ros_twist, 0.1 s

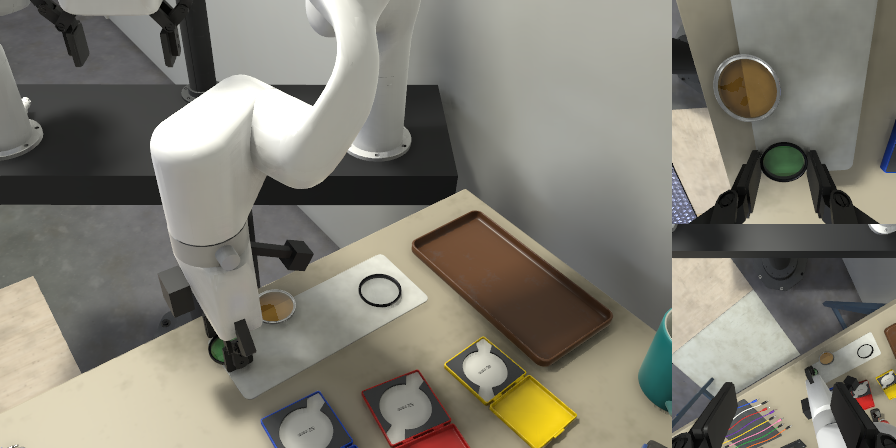R 390 33 287, 0 0 -100, 0 100 0, 89. L 568 136 27, -1 0 -100, 86 51 0, 47. Camera 1047 259 626, -74 0 -67, 0 100 0

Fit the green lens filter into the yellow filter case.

right_twist: {linear: {x: 0.000, y: 0.000, z: 0.000}, angular: {x: 0.00, y: 0.00, z: 0.00}}
right_gripper: {position: 0.089}
left_twist: {linear: {x: 0.003, y: 0.003, z: 0.010}, angular: {x: 0.00, y: 0.00, z: 0.00}}
left_gripper: {position: 0.044}
